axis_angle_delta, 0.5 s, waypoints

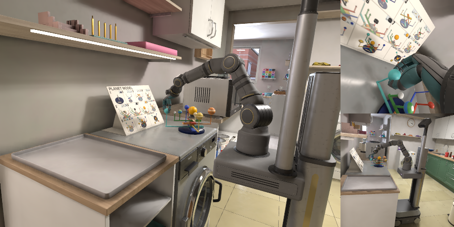R 586 -171 130, 0 0 -100, 87 -49 0, 27, tips 12 20 104, 18 59 106, 3 58 106. Base. Camera -15 936 348, 45 -87 -18, -88 -47 5

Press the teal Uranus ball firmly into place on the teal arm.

position: 0.0 0.0 0.0; rotation: 0.81 0.50 -0.30 0.1; gripper: 2.8; thumb: 0.0 -0.1 0.0; index: 0.0 0.1 0.0; middle: 0.0 0.1 0.0
base: 0.0 0.0 0.0
